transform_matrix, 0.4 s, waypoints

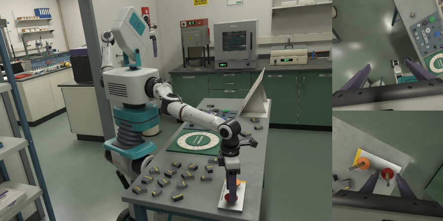R -183 -777 876, 0 0 -100, -78 -62 0, 62. L 438 243 1277, 0 0 -100, 0 -100 0, 128. Base. Camera -937 -1218 1519, 68 66 -32, 67 -73 -10
right matrix: 0.620 -0.784 0.000 -0.183 -0.784 -0.620 -0.002 -0.777 0.001 0.001 -1.000 0.876; gripper: 0.062
left matrix: 1.000 0.000 0.000 0.438 0.000 -1.000 0.000 0.243 0.000 0.000 -1.000 1.277; gripper: 0.128
base: 0.000 0.000 0.000

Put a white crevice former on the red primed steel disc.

right matrix: 0.621 -0.784 -0.002 -0.164 -0.784 -0.621 0.000 -0.772 -0.001 0.002 -1.000 0.968; gripper: 0.038
